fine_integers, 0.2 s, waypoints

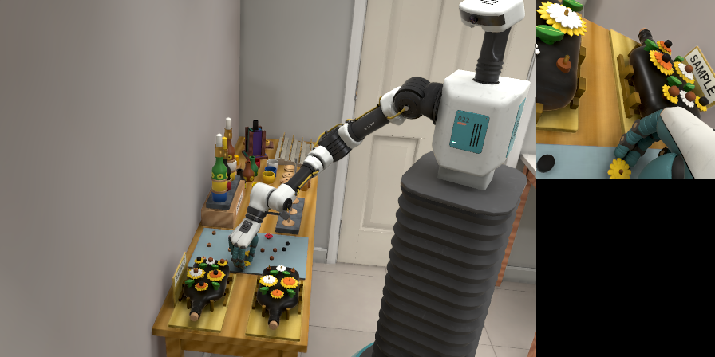R 361 -530 17, 0 0 -100, 100 -6 0, 26, tips 15 26 124, 23 67 125, 6 66 126, -10 41 66, -22 39 60. Base. Camera 1440 233 977, -75 -48 -45, -55 83 4
36125,-53032,1666,-22842,-21540,-49,2592,1495,2574,12445,2338,6713,12512,614,6618,12560,-990,4053,6575,-2168,3899,5987,0,0,0

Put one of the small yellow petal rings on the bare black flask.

36127,-53037,1657,-22842,-21539,-49,2515,1494,2660,12382,2338,6560,12512,612,6529,12452,-994,4048,6523,-2151,3900,5999,-6,-1,-1
